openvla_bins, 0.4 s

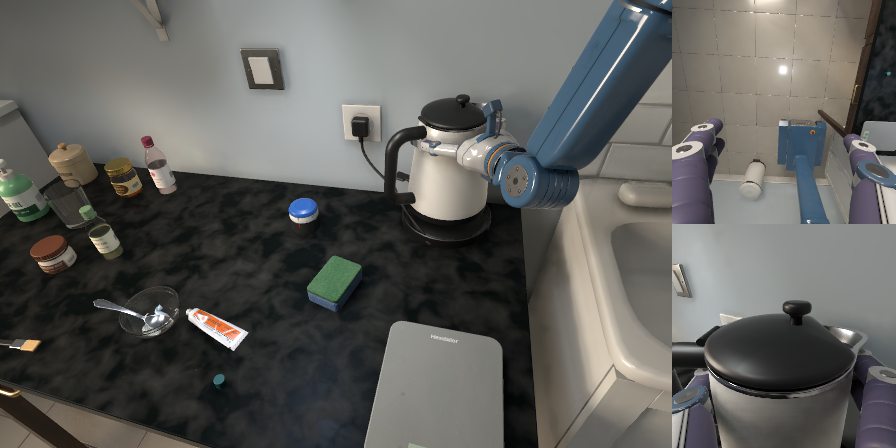R 216 -168 723, -22 -48 85, 96 -27 9, 119, tips 0 -72 146, 12 63 147, -12 65 147. L -242 222 -58, 9 76 65, 28 -64 71, 126, tips 0 75 145, 12 -74 147, -12 -74 147. Camera 570, -9 -75 -65

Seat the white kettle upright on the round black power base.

129 133 133 128 128 129 210 128 128 128 128 128 128 128 128 128 128 128 128 128 128 128 255 128 128 128 128 128 128 128 128 128
